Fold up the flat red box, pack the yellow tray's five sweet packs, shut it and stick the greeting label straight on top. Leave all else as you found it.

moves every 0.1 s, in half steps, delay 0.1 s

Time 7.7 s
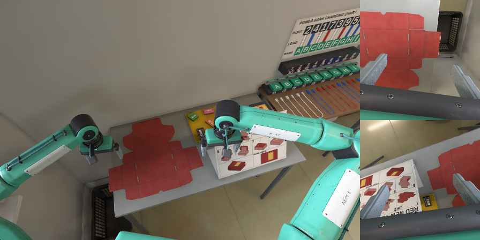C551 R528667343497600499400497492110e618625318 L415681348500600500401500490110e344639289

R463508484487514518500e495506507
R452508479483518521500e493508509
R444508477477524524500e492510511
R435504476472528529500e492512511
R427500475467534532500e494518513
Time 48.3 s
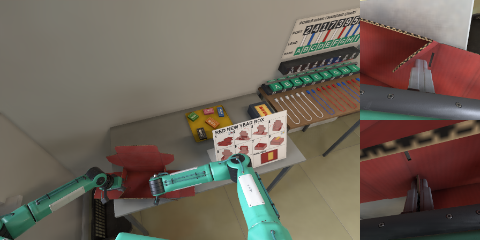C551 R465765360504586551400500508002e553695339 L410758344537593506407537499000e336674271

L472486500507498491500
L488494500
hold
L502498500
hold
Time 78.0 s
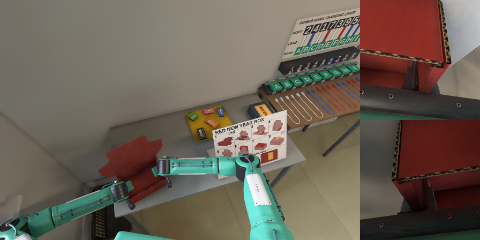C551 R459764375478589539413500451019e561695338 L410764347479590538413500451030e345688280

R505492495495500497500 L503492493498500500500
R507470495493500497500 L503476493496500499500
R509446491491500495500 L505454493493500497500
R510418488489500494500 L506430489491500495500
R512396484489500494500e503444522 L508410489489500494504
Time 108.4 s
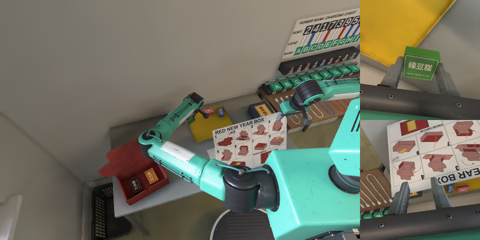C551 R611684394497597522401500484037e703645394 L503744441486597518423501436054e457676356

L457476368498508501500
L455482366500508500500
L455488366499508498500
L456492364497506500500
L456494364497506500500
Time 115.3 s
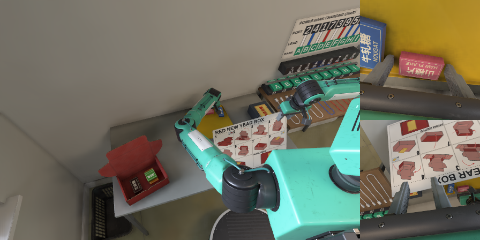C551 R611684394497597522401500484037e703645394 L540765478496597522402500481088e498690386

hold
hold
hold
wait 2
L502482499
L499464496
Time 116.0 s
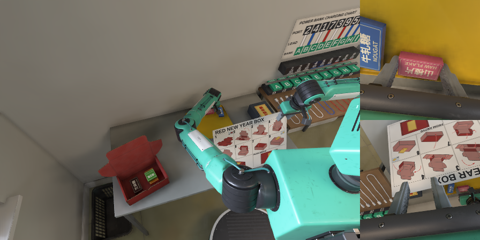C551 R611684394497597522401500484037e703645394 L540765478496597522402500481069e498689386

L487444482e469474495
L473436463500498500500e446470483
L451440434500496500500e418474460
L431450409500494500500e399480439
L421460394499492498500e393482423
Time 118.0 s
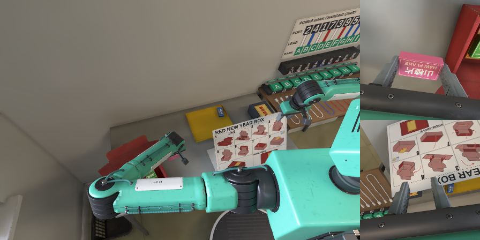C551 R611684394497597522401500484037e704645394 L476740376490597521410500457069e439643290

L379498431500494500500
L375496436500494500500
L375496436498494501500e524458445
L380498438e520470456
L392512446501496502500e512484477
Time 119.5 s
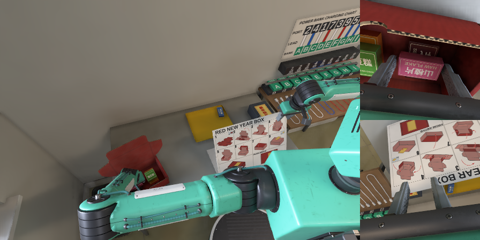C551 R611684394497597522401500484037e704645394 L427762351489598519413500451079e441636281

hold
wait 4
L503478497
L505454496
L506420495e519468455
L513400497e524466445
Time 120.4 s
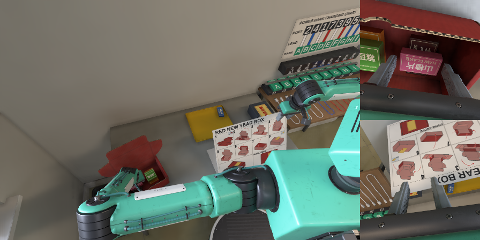C551 R611684394497597522401500484037e704645394 L427755351489598519413500451079e444631276

L533410508
L558436524500502500500
L588468543500506500500
L608490554500506500500
L619500561502506499500
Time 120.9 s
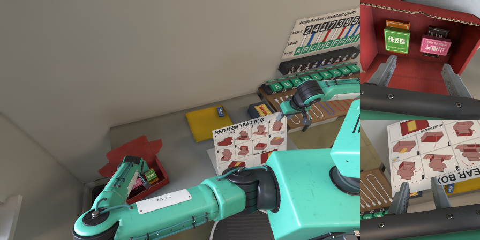C551 R611684394497597522401500484037e704645394 L442738357489597520412499453079e445629273

L621502559502506499500
L621502559500506500500e473562566
L618502562500508500491
L607502574500508500500
L593502589500510500492
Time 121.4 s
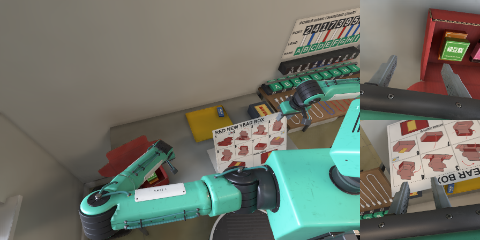C551 R611684394497597522401500484037e704645394 L473739373490597520409500458070e439644292

L575502610502512499500
L559502623502514499492
L551502628500514500500
L552500630500514500500
L562502623500514500500
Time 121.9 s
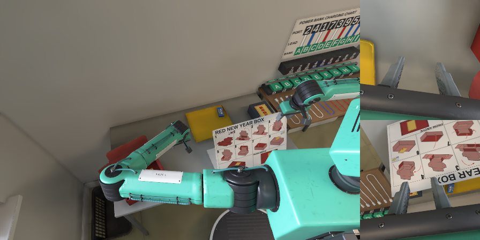C551 R611684394497597522401500484037e704645394 L490740404493598521405500469054e441665323

L574504613501514502500e545550622
L592508600503512500500
L604510589503510500500
L612514583501508502500
L613514584501508502500
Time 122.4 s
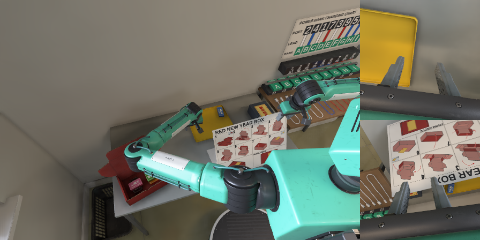C551 R611684394497597522401500484037e704645394 L513743432496598521402500480054e456678354

L615514583503510500500e589530603
L613514582502510499500
L612512583500510500500
L609514580501510502500
L600518572503508500500
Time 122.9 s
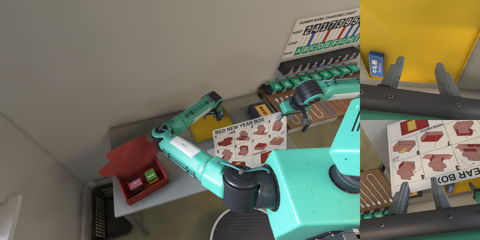C551 R611684394497597522401500484037e703645394 L543747455497598521401500488054e482685379

L586522563503506500500e597512556
L563520546503506500500
L541514528
L516506512
hold
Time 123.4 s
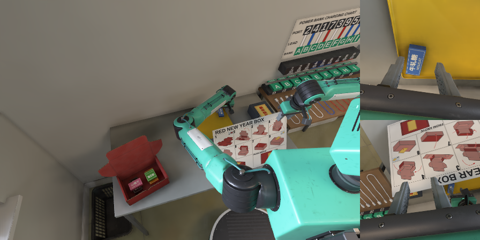C551 R611684394497597522401500484037e703645394 L561752468498598522400500493054e499687388

hold
hold
L501506507
L500516518
L501526528500502500500
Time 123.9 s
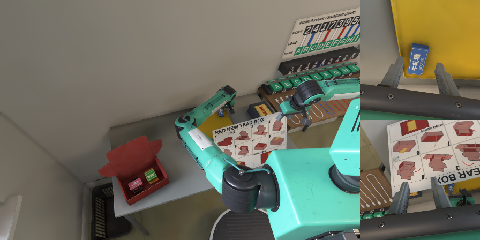C551 R611684394497597522401500484037e703645394 L561753470498597523400500493054e500688388

L501532531
L503532524
L501530513
L501522504
L499514498
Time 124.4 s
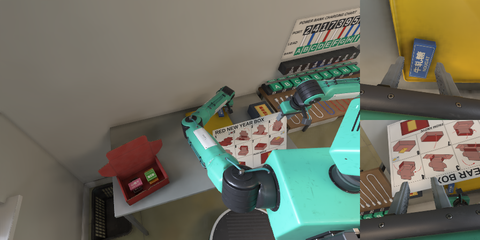C551 R611684394497597522401500484037e703645394 L561762476499597522400500494054e507691389

L500506497
hold
hold
L500498497500500500473
hold
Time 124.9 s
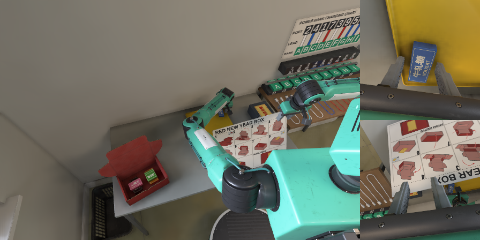C551 R611684394497597522401500484037e703645394 L561764476498597522400500494054e508691389

hold
hold
hold
hold
L500482500
L497466497
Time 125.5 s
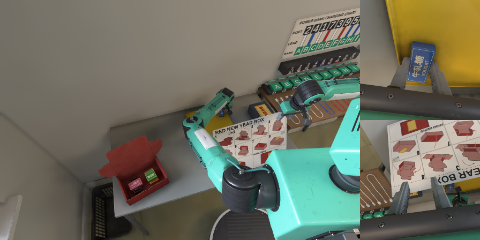C551 R611684394497597522401500484037e703645394 L561763476498597522400500494035e507691389

L487448485500498500500e473474500
L468440469
L441444448500496500500
L417456426499492498500
L401464414499492498500
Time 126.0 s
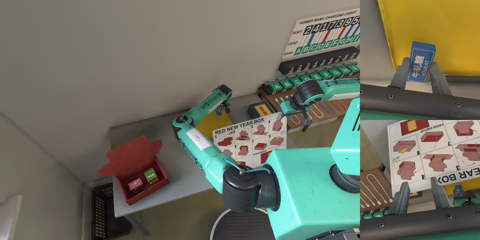C551 R611684394497597522401500484037e703645394 L550750466498597523400500490035e489685383

L398470411500492500500e391480430
L397476409498490501500
L399478408497490500500
L397482406497492500500
L395486406500492500500
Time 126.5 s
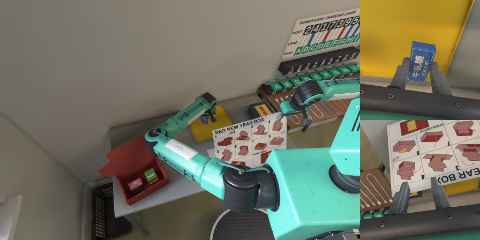C551 R611684394497597522401500484037e704645394 L523743443496597522401500483035e462680361

L395488406500490500500
L397486406498490501500
L405486403498490501500e439452397
L415488396499490498500
L431490385499488498500
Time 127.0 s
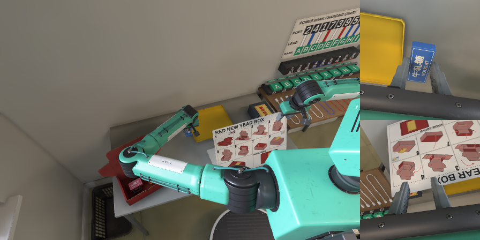C551 R611684394497597522401500484037e704645394 L496741418494597522403500474035e444669332

L445492376498488501500
L454494371498486501500
L455494369500486500500
L449496377500486500500
L437496388500486500500
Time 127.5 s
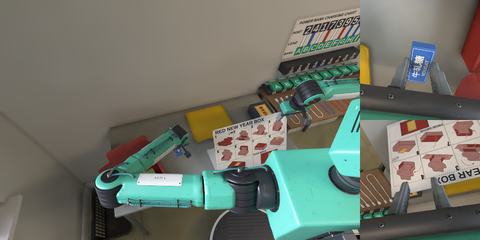C551 R611684394497597522401500484037e704645394 L482740385491597521407500462035e438651301

L416496406499488498500
L395496425497488500500e516434412
L385500438498488501500e519450430
L389508448501490502500e518460447
L415530460500492500500e509482479
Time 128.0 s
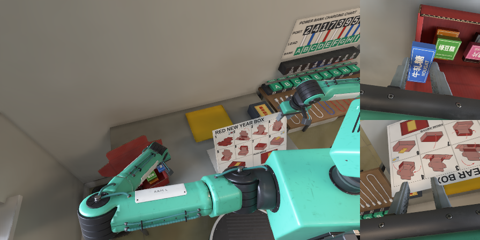C551 R611684394497597522401500484037e704645394 L455741366490597520412500453035e442634280

L446548475
L475558487
L493554495
L503536497
L503518497501498502510
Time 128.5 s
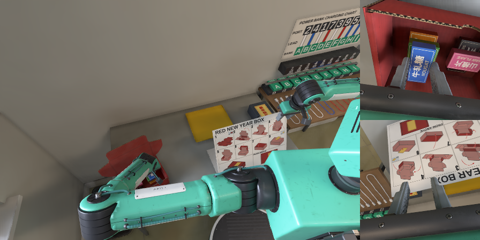C551 R611684394497597522401500484037e704645394 L448754363489598519413500451035e441637284

hold
hold
hold
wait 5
L503496497
hold
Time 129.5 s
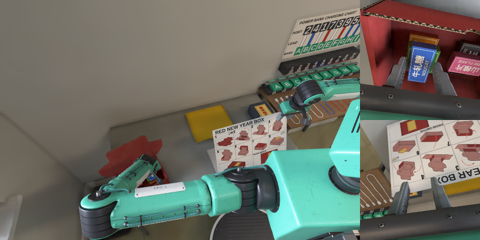C551 R611684394497597522401500484037e704645394 L448754362489597520413500450045e441637284

hold
hold
L503478497
L505454496500500500497
L508420491500502500500
L512394484e524458439
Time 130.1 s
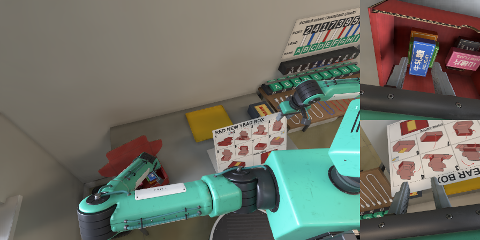C551 R611684394497597522401500484037e704645394 L449746362489597520413500451042e442633279

L514378477500504500500e532454427
L517376474500506500500e537452430
L517400477500506500500e534462444
L512432484500506500497
L506466492500504500497
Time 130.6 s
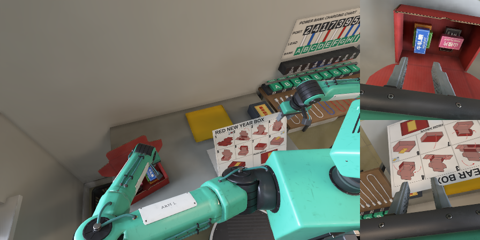C551 R611684394497597522401500484037e704645394 L452719356490597520411500455039e451622263

L503488497
hold
hold
hold
hold
B499502502
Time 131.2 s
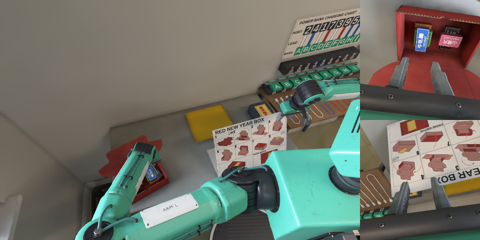C551 R611684394497597522401500484037e704645394 L452717356490597520410500455039e452621262

B494510507
B488520514
L494500492 B482531521
B476540527
B471547533
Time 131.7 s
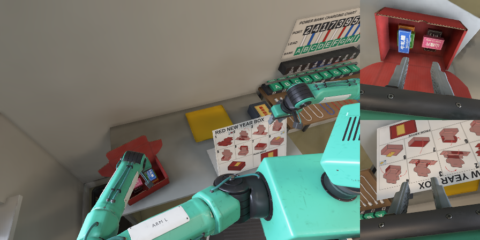C551 R593684387495597522402500478037e685645393 L437717340488597519413499450039e442621245

B468552537
B467556539
B466557540
B466555539
B468551537
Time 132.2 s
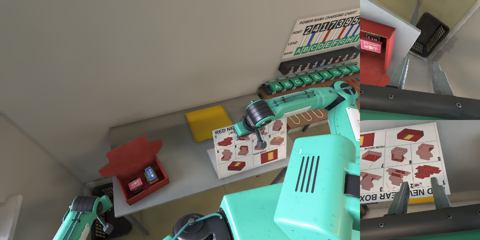C551 R549684366493597521406501465037e641645385 L401718297486597518421500438039e421621205

B472546533
B477539528
B482530521
B488520514
hold
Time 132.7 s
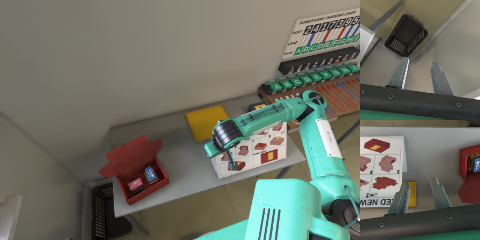C551 R524684349491597520410501456037e614645376 L383718267485597517427500431039e410621177

hold
hold
hold
hold
hold
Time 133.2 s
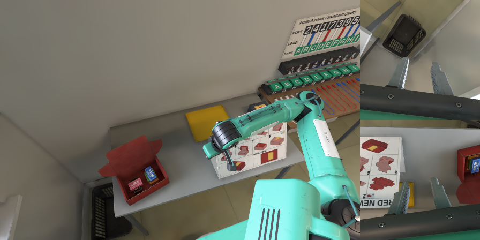C551 R524684349490597520410500456037e613645376 L383717267484597516427500431039e410621176

hold
hold
hold
hold
hold
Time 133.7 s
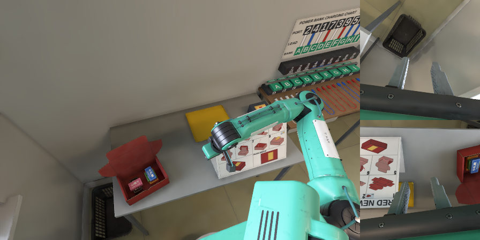C551 R524684349490597520410500456037e613645376 L383717267484597516427500431039e410621176

R490502507501490502500 L511492515498508501500
R478508519502478504500 L522484539498520501500
R462516537501462508500 L537476573496536500500
R445522549501448513500 L548468597493548499500
R436524557502442514500 L556464611491554500500
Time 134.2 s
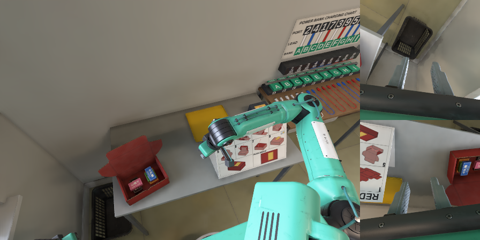C551 R516687356481597517424496435037e613651376 L390713280488598516413498451039e402627184

R431524557504438514500 L557462613491556500500
R432524554504438514500 L559462612491556500500
R432524554502438514503 L559462612492556501500
R435524555502436514500 L559464612494556501500
R436524557505436515500e465528500 L557462613493556499497
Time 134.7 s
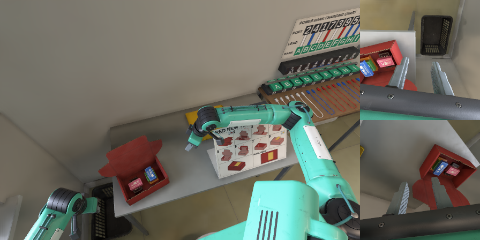C551 R497694371464593502473491404040e608661376 L405703310496599512400496501039e384651213

R435524555505438515500 L557462613491556500500e475596665
R437522555502438514500 L559462612492556501500
R436524553502438514500 L559460612492556501500
R438524552504438514500 L558462610491556500500e519524665
R440526547503448512500 L553466608494554501500e522482641
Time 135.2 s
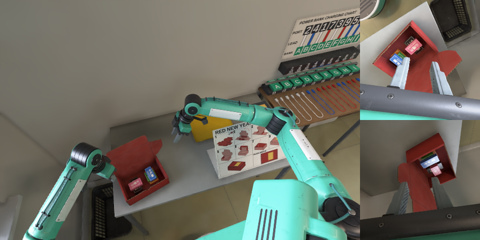C551 R480701386458588481530493405040e593668376 L419693340501600505414499551036e383668256

R444526541502460510500 L543468601494550501500e523450621
R450530531503476507500 L527476589496544500500e525456596
R455532522502488504500 L508486577496538500500e525464576
R466526513 L495498568496534500500e525472566
R479520507 L489502560498530501500
